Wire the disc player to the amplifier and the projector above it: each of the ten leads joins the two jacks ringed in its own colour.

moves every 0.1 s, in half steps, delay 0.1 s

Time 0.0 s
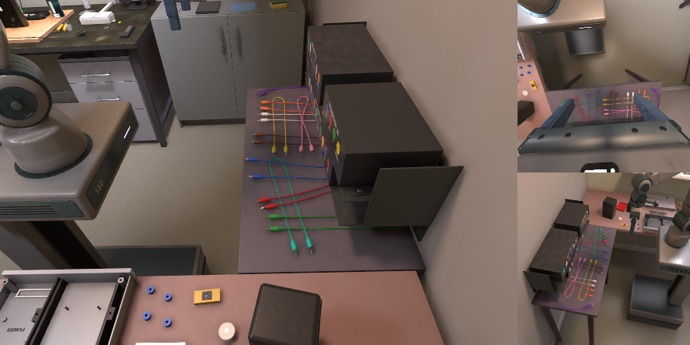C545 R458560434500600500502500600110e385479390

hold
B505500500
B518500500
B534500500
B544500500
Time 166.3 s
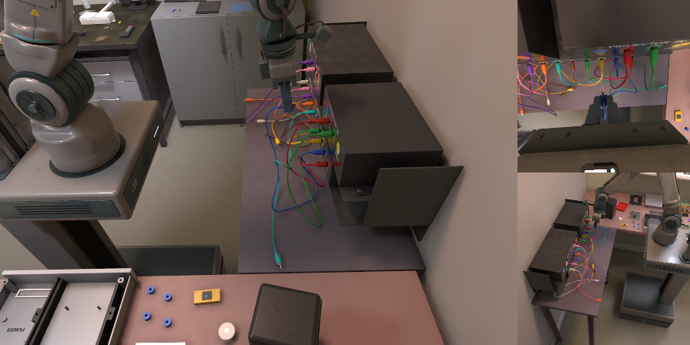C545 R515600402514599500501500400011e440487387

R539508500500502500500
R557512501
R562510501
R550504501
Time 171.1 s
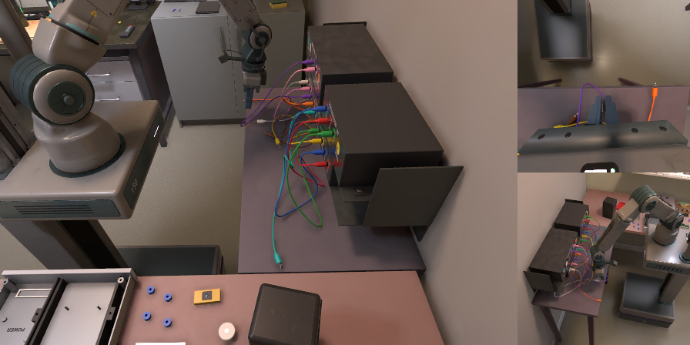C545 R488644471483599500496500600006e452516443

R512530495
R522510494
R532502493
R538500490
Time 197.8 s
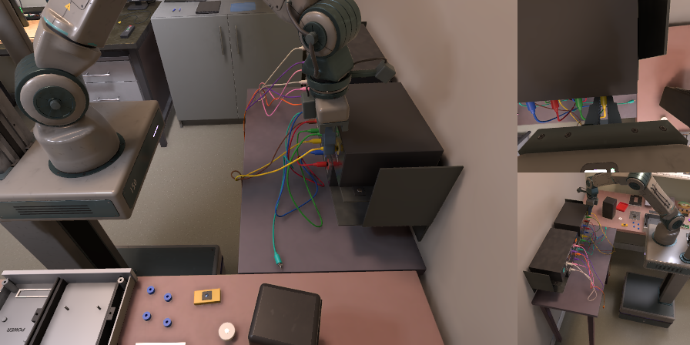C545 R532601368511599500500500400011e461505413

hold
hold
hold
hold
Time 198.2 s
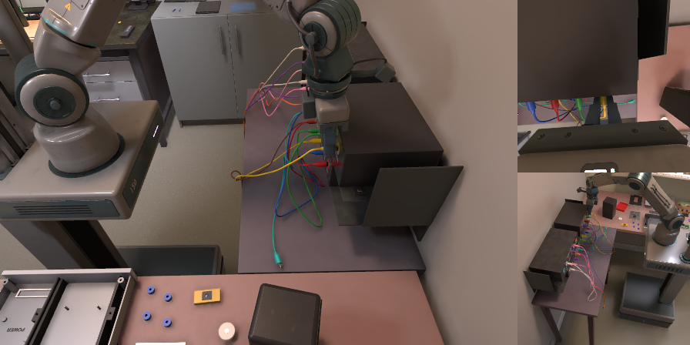C545 R532601368511599500500500400011e461505413

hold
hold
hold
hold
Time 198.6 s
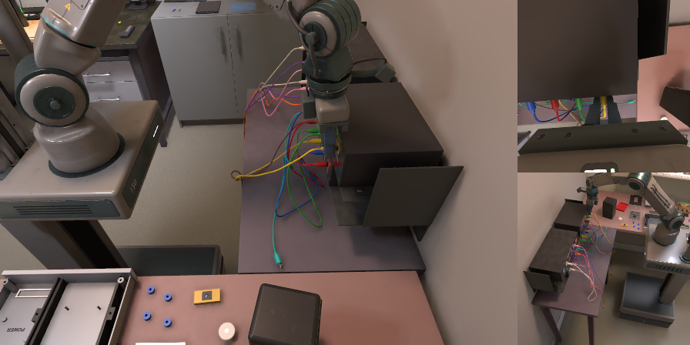C545 R532601368511599500500500400011e461505413

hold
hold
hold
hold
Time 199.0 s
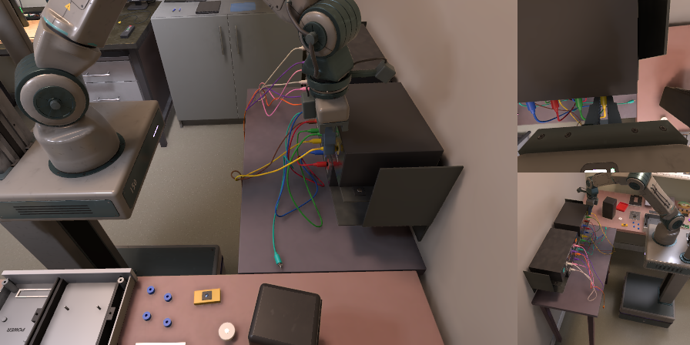C545 R532601368511599500500500400011e461505413

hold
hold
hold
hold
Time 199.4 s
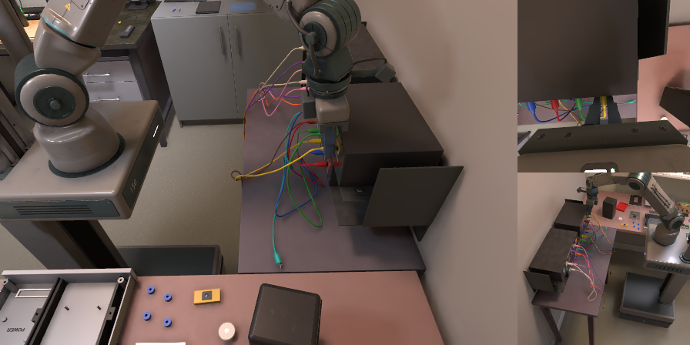C545 R532601368511599500500500400011e461505413

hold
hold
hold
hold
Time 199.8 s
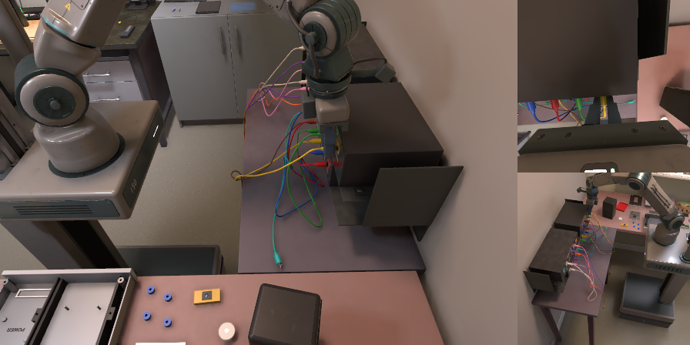C545 R532601368511599500500500400011e461505413

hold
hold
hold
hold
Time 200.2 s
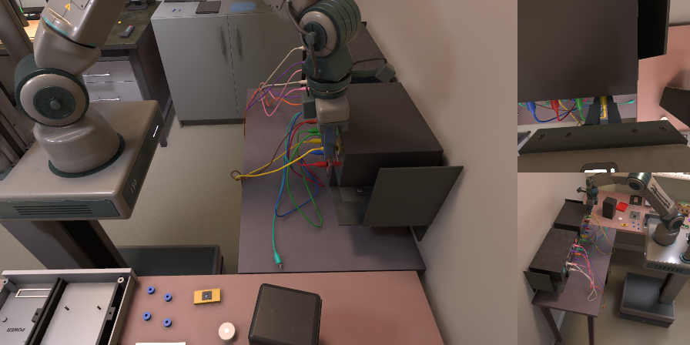C545 R532601368511599500500500400011e461505413

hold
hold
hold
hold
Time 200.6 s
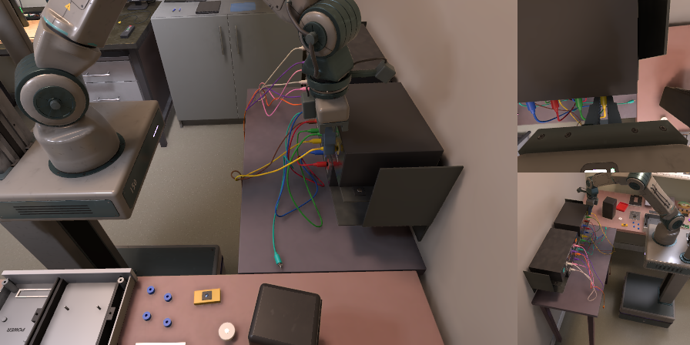C545 R532601368511599500500500400011e461505413

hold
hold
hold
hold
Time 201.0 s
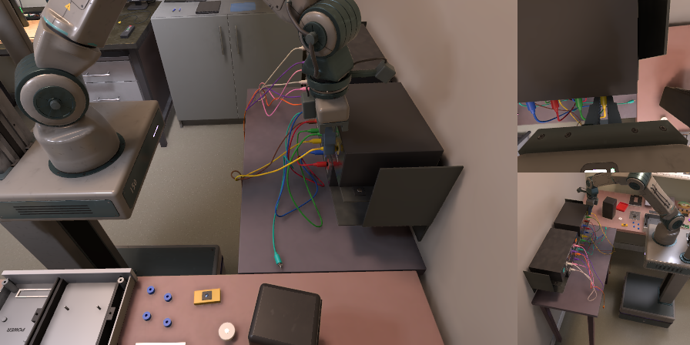C545 R532601368511599500500500400011e461505413

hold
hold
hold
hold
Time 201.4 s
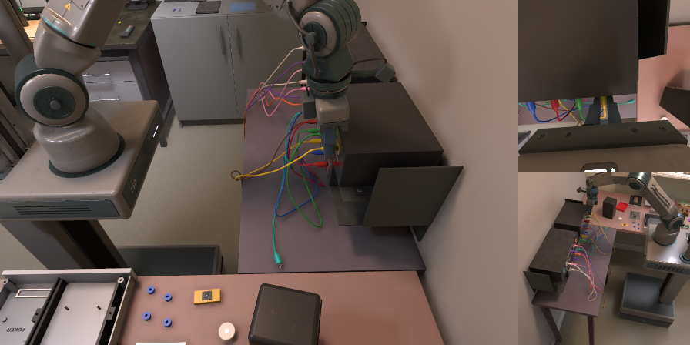C545 R532601368511599500500500400011e461505413

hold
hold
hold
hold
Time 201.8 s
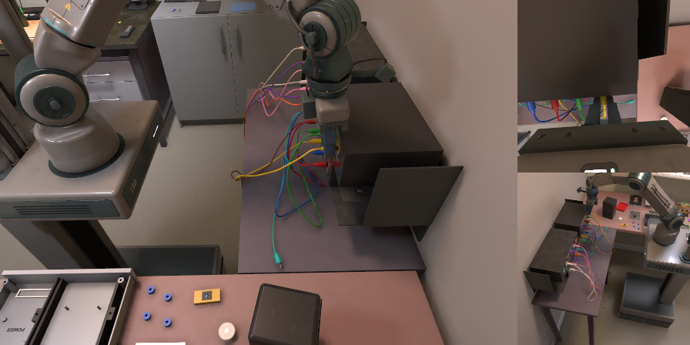C545 R532601368511599500500500400011e461505413

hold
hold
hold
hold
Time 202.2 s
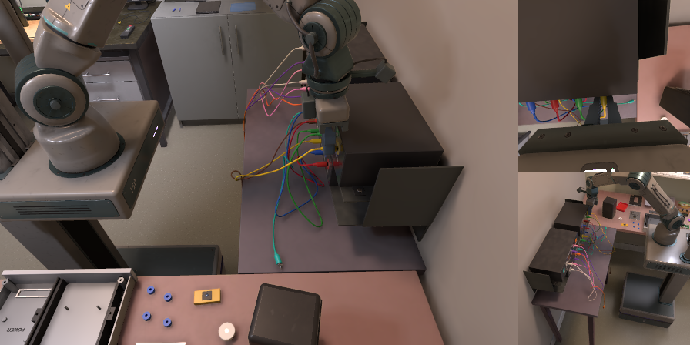C545 R532601368511599500500500400011e461505413

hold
R512498500
R504498500500500493515
R502498501
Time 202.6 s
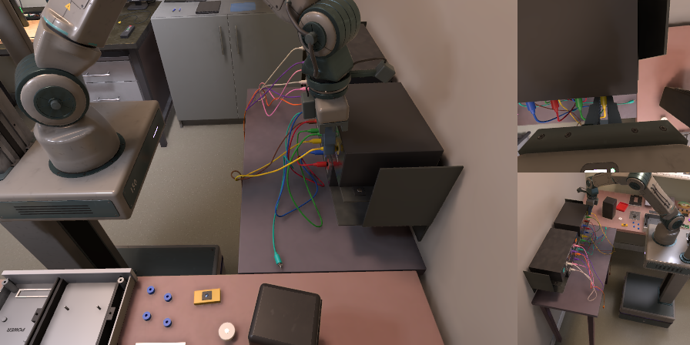C545 R532601368511599500500500400011e461505413

hold
hold
R498498499
R482496499
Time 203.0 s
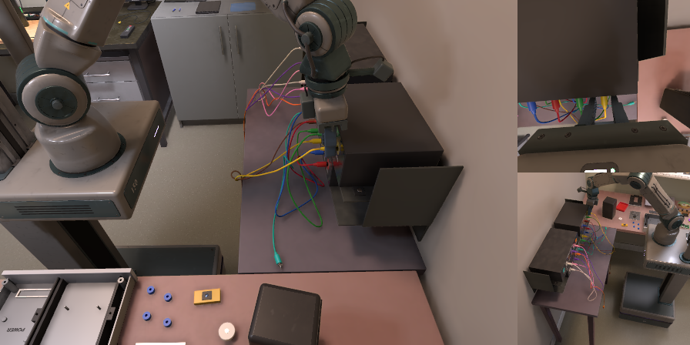C545 R533601369513599500500500400026e460504413

R460492498500498500500
R427484486497488501500
R408480472495474501500
R417484459492442502500
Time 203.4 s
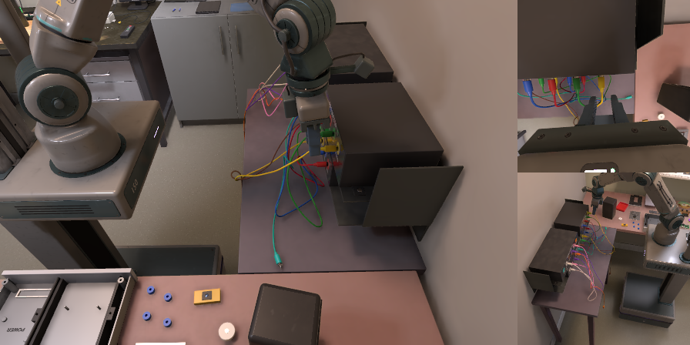C545 R522599367514599500505499400026e454499413

R444492454489414503503
R470498452486398504500
R479498456484392504500
R485500459484392504500
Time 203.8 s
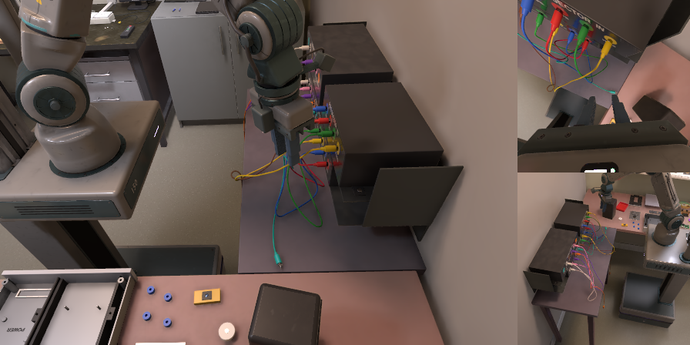C545 R511597358512599499561492421029e445491402

R487504458485392505500
R491510460488392505500
R491518463488392505500
R491526467488394505500
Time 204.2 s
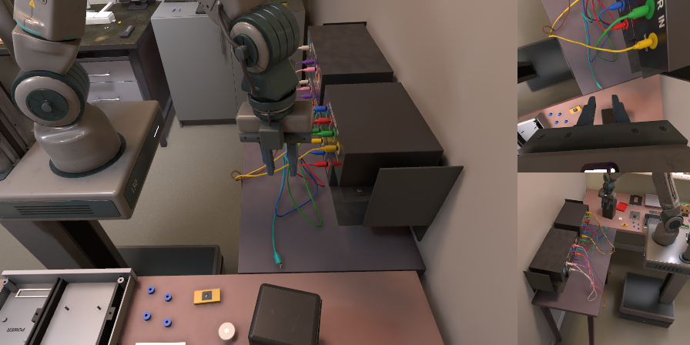C545 R509599349510599498599490488029e444489393

R491532472487394506500
R493536475487392506500
R495538481489392507500
R496540486490392506500
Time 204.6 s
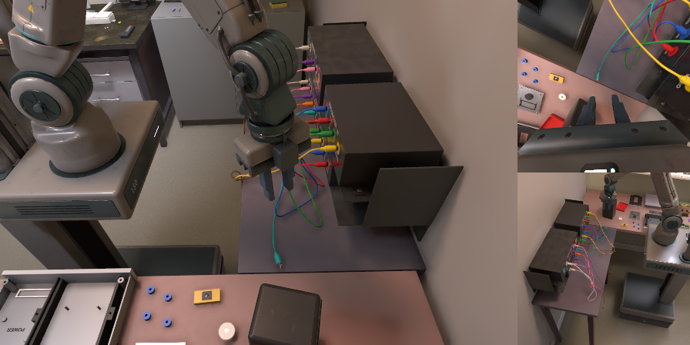C545 R507606344508600496580496560029e446490385

R497540489490392506500
R498542492491392508500e519514472
R499542495491392508500e520516473
R500544496492392507500
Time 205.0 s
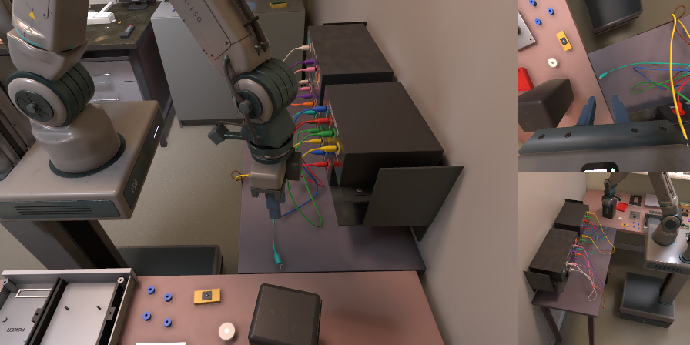C545 R506614341506600495515504599029e450493378

R498542496492394507500
R498542496492394509500
R500542500492392509500
R502542501492392509500
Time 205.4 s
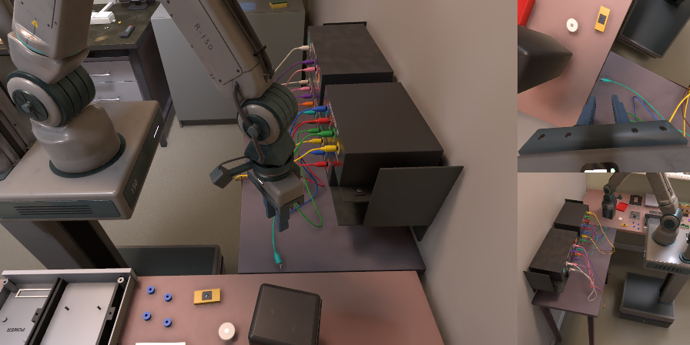C545 R506622341505600494451508587029e453496371

R500544500493394508500
R500546500495394509500
R500552500494396510500
R500564500495406509500
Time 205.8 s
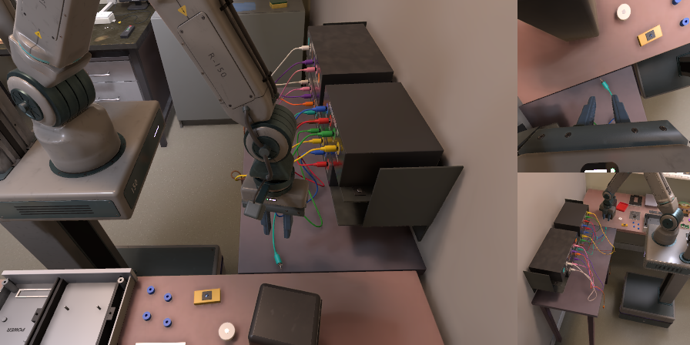C545 R506633341503600492402504518029e457501363

R499572502496424507500
R500564500498456503500
R500544500499484502500
R500522500500498500500
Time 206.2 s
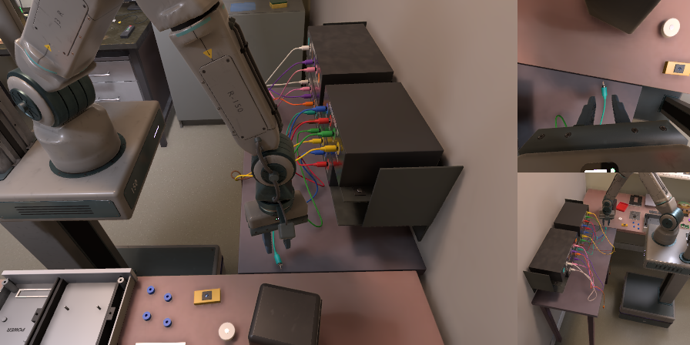C545 R506646341502600491404500473029e464509357

hold
hold
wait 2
R498510499498500499495
R498522499496500500500
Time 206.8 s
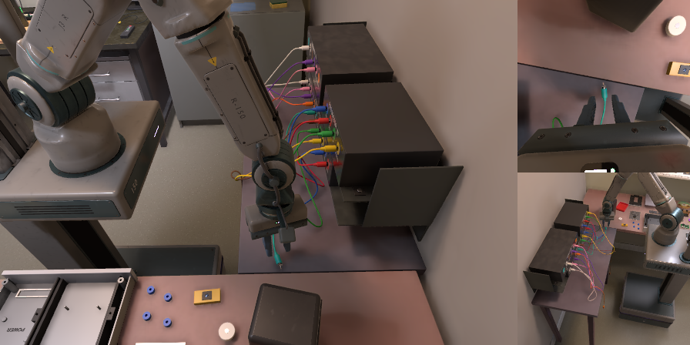C545 R506648341502600491404500473029e465511356

R500532500
R501532498497502501500
R500526496
R499520497
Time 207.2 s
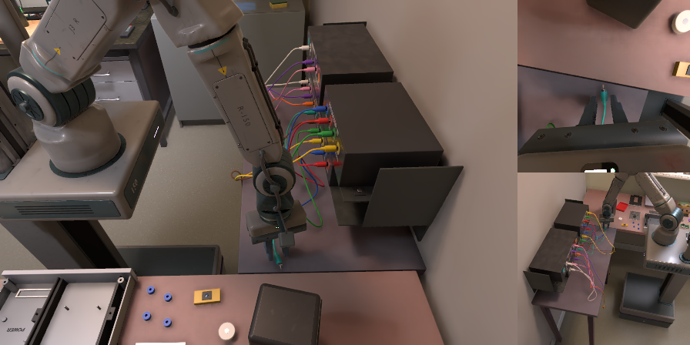C545 R506652341502599489404499473024e470515358

R501512498
R500506500
hold
hold
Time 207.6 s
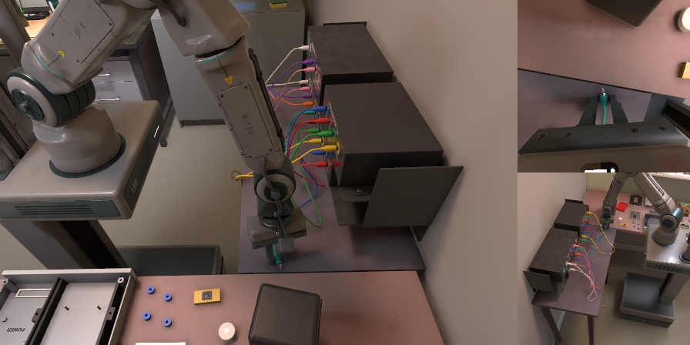C545 R506656340502599489404499474024e471517358

R500500500500500500476
hold
hold
hold
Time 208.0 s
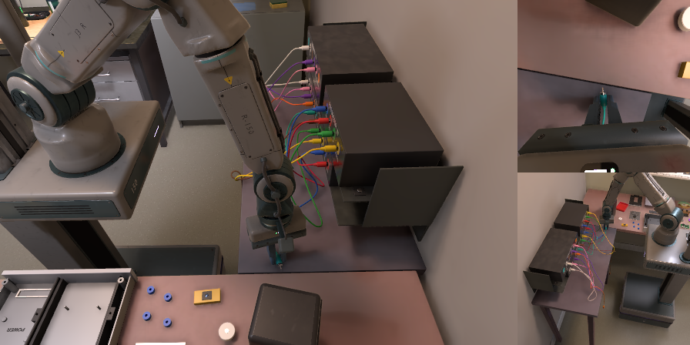C545 R506656340502599489404499474011e471517358

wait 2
R500482500
R500458500
R498422499
R498394499e434430510
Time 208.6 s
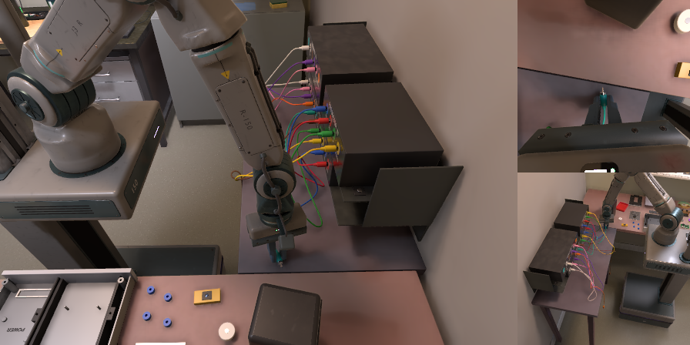C545 R506652340502599489404499474011e469514358

R499374497e422422515
R500370500
R501368503500500500500
R499370509
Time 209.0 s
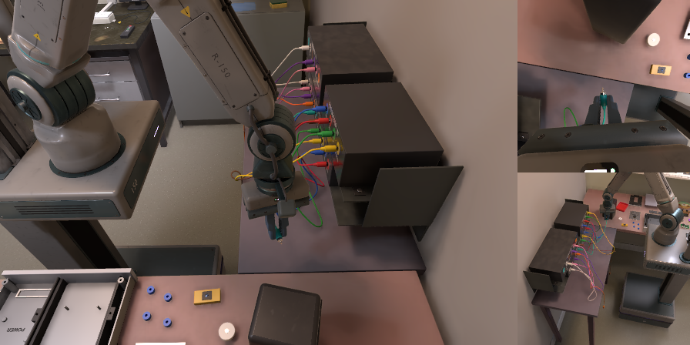C545 R506628340503599489404500474011e454499361

R498378531500496500500
R499392557502490501500
R500420588501482503500
R502448612501476503500
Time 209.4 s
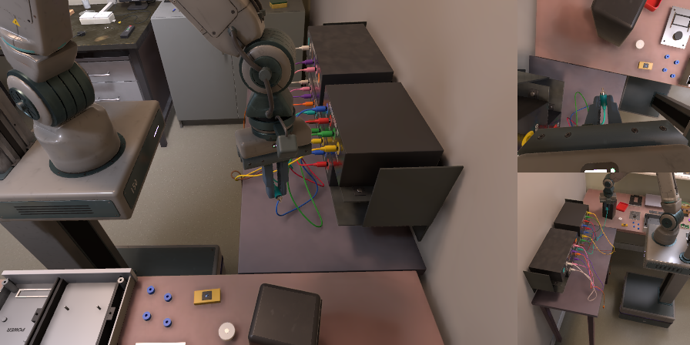C545 R506603346503599489404500471011e438488368

R500476627501470503500
R501492630502466501500
R498500631503464502500
R500500632504464500500
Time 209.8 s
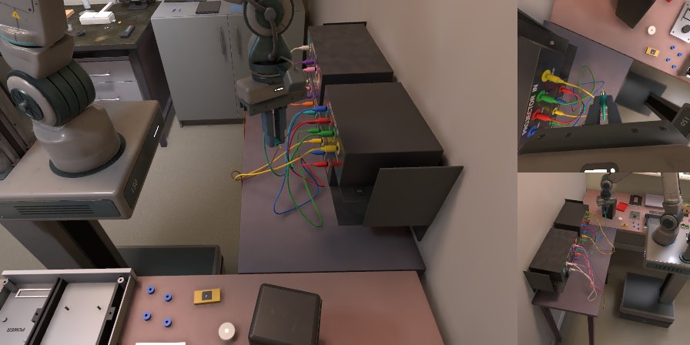C545 R506596367504599490411499455011e434485377

R500500632503462499500
R500502632502462501500
R500502632502462501500
R500500632502464501500
